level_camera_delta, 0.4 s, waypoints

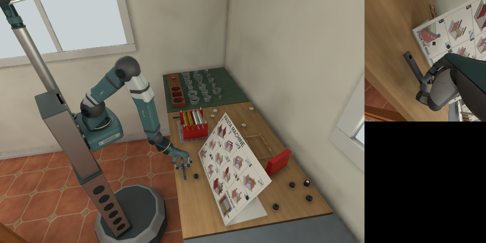R -54 840 654, 10 91 -41, 99 -3 16, 2, tips 18 34 106, 18 58 108, 6 44 66. Base. Camera 865, -5 62 78, 100 8 0

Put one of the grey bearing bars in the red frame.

R499477500500500500498t500504498i501495498m500501497 B500500500
